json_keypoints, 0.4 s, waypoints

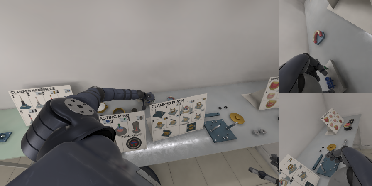R 430 -254 361, 41 73 -55, 86 -51 -2, 96, tips 15 -12 123, 21 106 124, 4 106 125, -13 107 122, -28 104 102. L 583 347 39, 22 26 -94, -81 59 -2, 20, tips 15 -23 125, 15 -73 126, 6 -43 74, -10 -40 66, -21 -39 60. Base. Head 41 49. Camera 109 52 788, 50 43 -75, 66 -75 0
{"right": {"points": [380.6, -341.0, 426.4, 380.4, -224.3, 361.9, 480.3, -283.2, 359.3], "thumb": [14.9, -12.0, 123.1], "index": [21.1, 105.6, 124.2], "middle": [3.9, 106.3, 125.3], "ring": [-12.5, 106.7, 121.6], "little": [-28.1, 104.4, 102.2]}, "left": {"points": [556.4, 315.4, 152.2, 566.5, 359.0, 39.0, 599.1, 335.1, 39.9], "thumb": [15.1, -22.7, 124.6], "index": [14.9, -72.8, 125.7], "middle": [6.0, -43.4, 74.0], "ring": [-9.7, -40.2, 66.1], "little": [-21.3, -39.0, 59.7]}, "base": [0.0, 0.0, 0.000], "head": [0.720, 0.852]}

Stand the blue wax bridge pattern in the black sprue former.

{"right": {"points": [380.9, -340.9, 426.3, 380.6, -224.3, 361.9, 480.5, -283.1, 359.3]}, "left": {"points": [556.4, 315.5, 152.9, 574.7, 353.1, 40.0, 590.9, 341.3, 40.5], "thumb": [15.2, -31.2, 124.6], "index": [15.1, -63.4, 125.8], "middle": [5.9, -43.5, 74.2], "ring": [-9.8, -40.3, 66.2], "little": [-21.1, -39.0, 59.8]}, "base": [0.4, 0.0, 0.000], "head": [0.718, 0.851]}
